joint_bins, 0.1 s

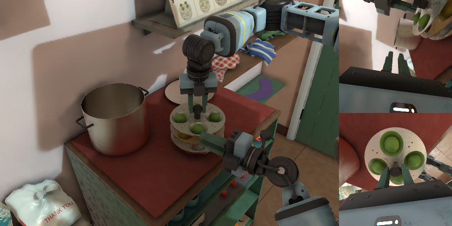R joints 106 47 -95 105 87 -83 129, 475 -229 151, 0 0 -100, -94 -34 0, 31. L joints 16 2 -54 119 -59 -44 -41, 413 -59 181, 95 -31 -1, -1 1 -100, 16. Torso joints 469. Base. Camera 304 495 699, 28 -75 -60, -95 -32 -4

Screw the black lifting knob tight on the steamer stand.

128 128 128 128 128 128 134 3 128 128 128 128 128 128 128 36 128 128 128 128
